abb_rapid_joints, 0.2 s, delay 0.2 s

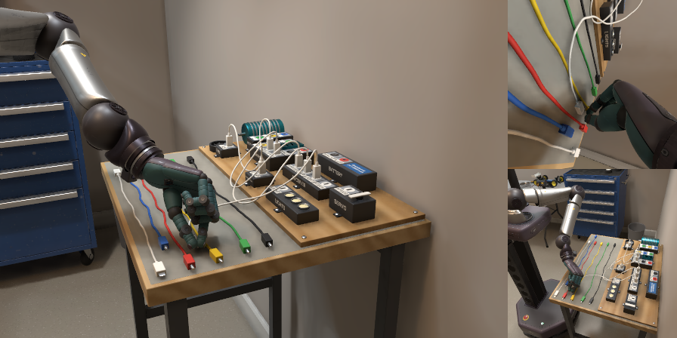R joints -50 98 -58 124 -6 -29 47, 431 -209 843, -9 -72 -68, 99 -12 0, 0, tips 15 41 125, 17 54 126, 7 44 74, -10 41 66, -21 39 60. Torso joints 753. Base. Camera 265 -842 1190, 36 87 -34, 92 -39 -2
MoveAbsJ [-50.3,98.1,-58.4,124.0,-5.9,-29.3,47.4], vmax, fine, tool0;
g_MoveTo 0.0;
Set_thumb [15.1,40.8,125.1];
Set_index [16.6,53.6,126.1];
Set_middle [6.7,43.8,74.1];
Set_ring [-9.9,40.7,65.9];
Set_little [-21.4,38.7,59.5];
Set_torso [752.7];
Set_base [0.0,0.0,0.0];

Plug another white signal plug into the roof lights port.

MoveAbsJ [-50.1,100.0,-57.6,122.8,-4.3,-29.2,47.5], vmax, fine, tool0;
g_MoveTo 0.3;
Set_thumb [15.5,46.7,122.5];
Set_index [17.2,47.6,123.7];
Set_middle [6.6,43.8,71.6];
Set_ring [-9.9,40.7,63.4];
Set_little [-20.9,39.2,57.0];
